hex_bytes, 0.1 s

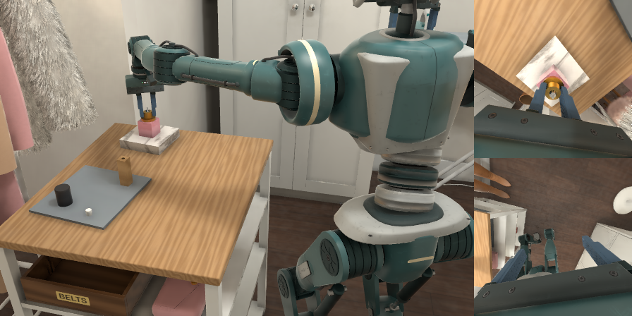R 498 348 1346, 0 100 0, 97 0 24, 110. L -283 594 1353, 0 100 -1, -97 0 -24, 27. Base. Camera 700, 0 49 87, 100 0 0

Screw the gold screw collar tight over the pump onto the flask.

8008008008008008000008008008007FF805A92FFF800800800
